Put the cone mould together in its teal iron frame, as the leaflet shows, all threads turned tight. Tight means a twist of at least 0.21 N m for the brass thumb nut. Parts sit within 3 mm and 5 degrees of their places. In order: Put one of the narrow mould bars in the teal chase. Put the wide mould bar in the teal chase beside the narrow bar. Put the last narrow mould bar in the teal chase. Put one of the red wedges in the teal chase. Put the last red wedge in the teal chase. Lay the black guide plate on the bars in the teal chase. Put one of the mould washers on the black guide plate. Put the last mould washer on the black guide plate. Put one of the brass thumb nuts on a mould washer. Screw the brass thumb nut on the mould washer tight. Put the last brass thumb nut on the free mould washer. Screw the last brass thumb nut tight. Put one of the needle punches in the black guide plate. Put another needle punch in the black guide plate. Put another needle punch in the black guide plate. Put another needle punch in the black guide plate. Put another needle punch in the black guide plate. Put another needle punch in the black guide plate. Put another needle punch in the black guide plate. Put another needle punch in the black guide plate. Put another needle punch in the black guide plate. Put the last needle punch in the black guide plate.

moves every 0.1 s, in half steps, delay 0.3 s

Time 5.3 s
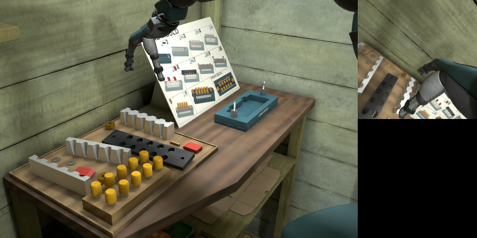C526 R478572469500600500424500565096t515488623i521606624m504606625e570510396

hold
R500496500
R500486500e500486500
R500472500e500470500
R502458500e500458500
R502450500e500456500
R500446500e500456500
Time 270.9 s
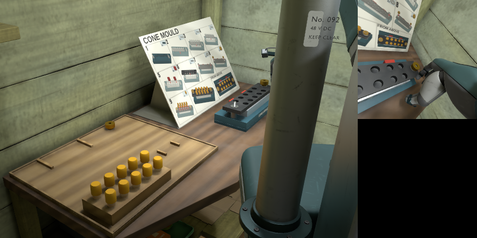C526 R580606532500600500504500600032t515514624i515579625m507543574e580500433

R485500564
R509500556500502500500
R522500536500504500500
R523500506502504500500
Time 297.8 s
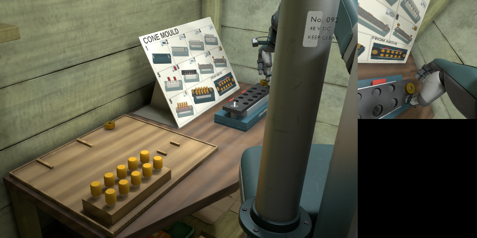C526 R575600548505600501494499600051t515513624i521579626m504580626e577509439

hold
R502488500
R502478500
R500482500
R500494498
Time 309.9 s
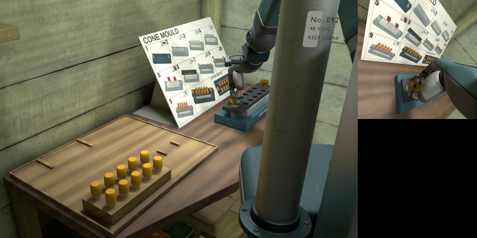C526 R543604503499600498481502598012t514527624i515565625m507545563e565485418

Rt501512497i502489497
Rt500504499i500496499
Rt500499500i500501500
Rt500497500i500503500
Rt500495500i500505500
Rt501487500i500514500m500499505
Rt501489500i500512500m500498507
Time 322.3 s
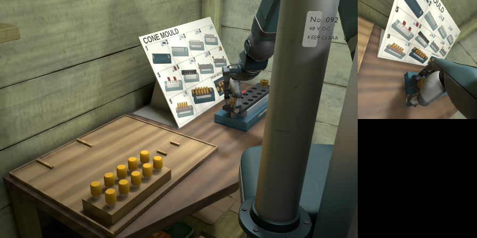C526 R540606495500600500476500597032t515515625i515579625m507544574e564483415

R540500495500508500500i498497500
R541500483500508500500i498493500
R535500467500506500500i498488500
R519502455i500485500
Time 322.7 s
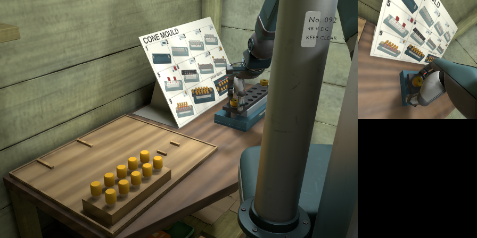C526 R544605497500600500479500598036t515515624i516587625m507544574e565484416

R496500450500496500500i502485500
R470500464500492500500i502494500
R449502488498488500500i501502500
R447502514498490500500i500505500
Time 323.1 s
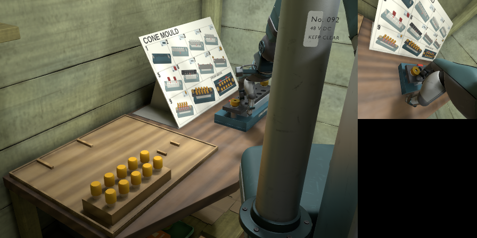C526 R550606490500600500482500598031t515514624i514577625m507544574e568481413

R462500540500494500500
R485500546
R510500537500504500500i500501500
R524500522500506500500
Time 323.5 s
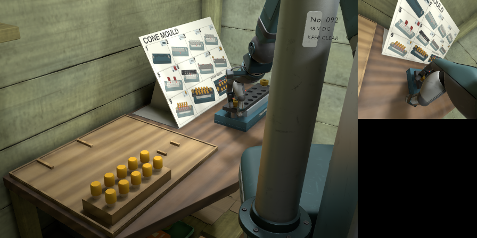C526 R541606490500600500475500597031t515515625i515578625m507544574e565481412

R528500511500506500500
R533500502500506500500
R540500497500508500500
R540500487500508500500i499492500
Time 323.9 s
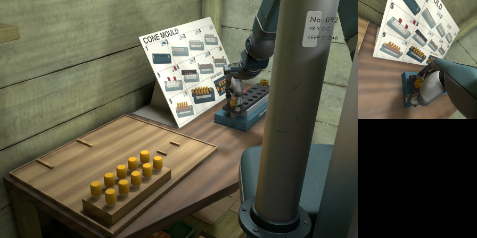C526 R542606497500600500477500597033t515515624i516581625m507544574e565484416

R536500478500508500500i499489500
R530500468i500487500
R522500460i501489500
R503500462500498500500i501497500
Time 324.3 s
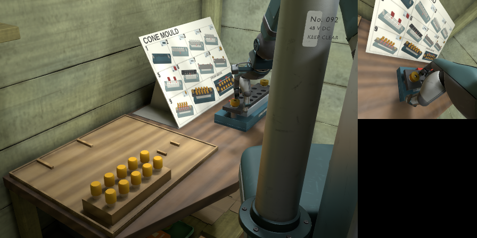C526 R548606496500600500482500598036t515514624i514586625m507544574e567483416

R477502466500494500500i500503500
R453502481500490500500i500504500
R440500500500488500500
R444500528500490500500
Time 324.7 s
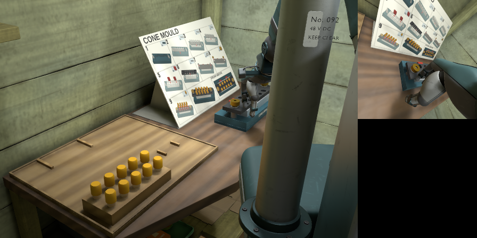C526 R551606488500600500482500598030t515514625i515575625m507544574e569480412

R463500553i500501500
R483500562
R506500553500504500500
R519500525500506500500
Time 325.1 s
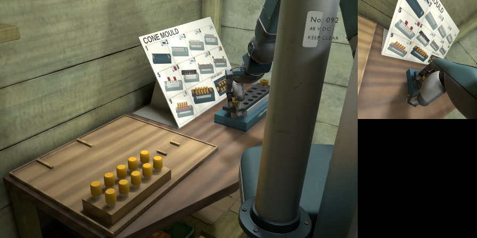C526 R540606491500600500475500597031t515515625i515579625m507544574e565481413

R520498494
R521498482500504500500
R522500487500504500500
R526500494500504500500i500497500
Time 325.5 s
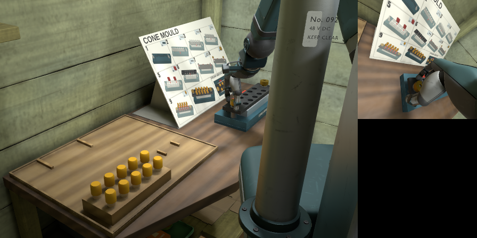C526 R541606499500600500477500597032t515515624i515579625m507544574e564485418

R532500493500506500500i499494500
R536500488500506500500i499490500
R534502477500506500500i500488500
R530502468500506500500i501487500
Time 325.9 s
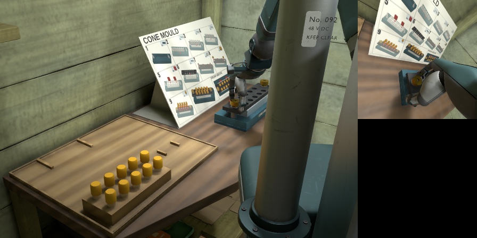C526 R545606497500600500480500598036t515515624i516587625m507544574e566484416

R527500463i501490499
R523500473498504500500i500499500
R511500486498502500500i500504500
hold
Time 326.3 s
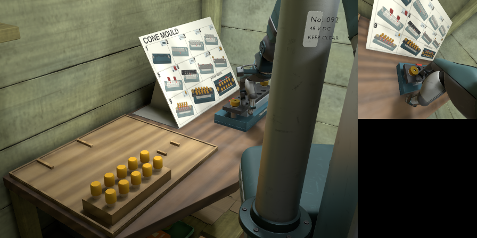C526 R552606492500600500484499599030t515514624i515576625m507544574e568482414

Ri500503500
R502500500
hold
R497500497
